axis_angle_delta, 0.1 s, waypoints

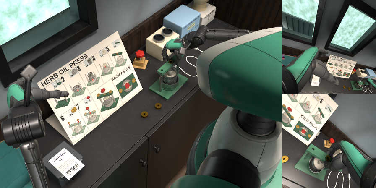R 386 -566 156, 5 0 -100, 98 -21 5, 25, tips 15 27 124, 23 67 126, 6 67 125, -10 43 56, -22 41 51. L 494 65 545, 1 -84 -55, -100 -5 6, 96, tips 15 12 123, 21 -106 124, 4 -106 125, -13 -107 122, -28 -104 102. Base. Camera 33 458 1150, 29 -60 -75, -90 -44 0

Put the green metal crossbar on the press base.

right position: 0.0 0.0 -0.4; rotation: -0.07 0.87 -0.50 0.6; gripper: 1.1; thumb: 0.2 2.1 -0.7; index: -0.2 -1.2 -0.4; middle: 0.0 -1.1 -0.4; ring: 0.0 0.0 0.0; little: 0.1 -0.1 0.2
left position: 0.0 0.0 0.0; rotation: 0.89 -0.06 0.45 0.1
